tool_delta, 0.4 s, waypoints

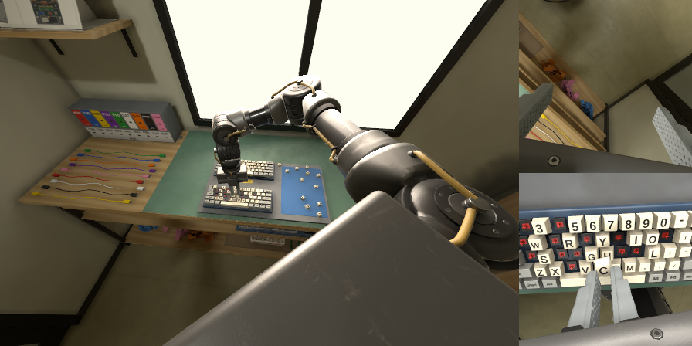R -99 596 397, 2 99 -15, 100 0 9, 13. L -584 263 2, 0 100 0, -84 0 -54, 110. Head -33 50. Camera 1458, 0 77 64, 100 0 0

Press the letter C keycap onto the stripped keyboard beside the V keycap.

R491453516503501521490 L500500500500500500500
